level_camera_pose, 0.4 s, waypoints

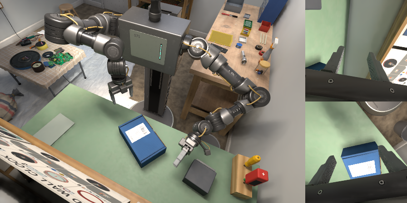R -123 719 568, 4 100 -6, 83 0 55, 90. L 146 772 244, -62 26 -74, -16 -97 -20, 50. Base. Camera 922, 4 79 61, 100 -5 0
R469680392504600494583500555090 L536693311438526426484403480050 B500500500

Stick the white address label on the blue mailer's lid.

L537694310438526426483403480050
